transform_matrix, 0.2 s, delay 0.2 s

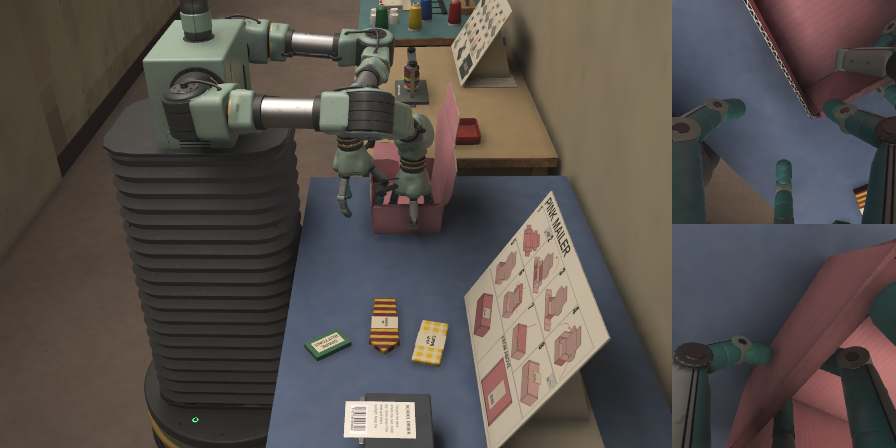R 498 -60 26, 0 0 -100, -6 100 0, 7, tips 0 -20 133, 6 4 133, -7 3 133. L 371 -67 88, 10 0 -100, 99 3 10, 82, tips 0 49 146, 42 -25 147, -42 -24 146. Base. Camera 433 -1546 980, -7 84 -54, 100 6 -4
right matrix: -0.998 -0.055 0.001 0.498 -0.055 0.998 0.003 -0.060 -0.002 0.003 -1.000 0.026; gripper: 0.007; thumb: 0.000 -0.020 0.133; index: 0.006 0.004 0.133; middle: -0.007 0.003 0.133
left matrix: -0.032 0.995 0.097 0.371 0.999 0.032 0.004 -0.067 0.001 0.097 -0.995 0.088; gripper: 0.082; thumb: 0.000 0.049 0.146; index: 0.042 -0.025 0.147; middle: -0.042 -0.024 0.146
base: 0.000 0.000 0.000

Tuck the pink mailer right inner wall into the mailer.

right matrix: -0.998 -0.055 0.000 0.498 -0.055 0.998 0.005 -0.060 0.000 0.005 -1.000 0.025; gripper: 0.000; thumb: 0.000 -0.018 0.132; index: 0.004 0.002 0.132; middle: -0.004 0.002 0.132
left matrix: -0.029 0.997 0.071 0.369 1.000 0.028 0.010 -0.065 0.008 0.071 -0.997 0.069; gripper: 0.081; thumb: 0.000 0.048 0.147; index: 0.042 -0.024 0.147; middle: -0.041 -0.024 0.146
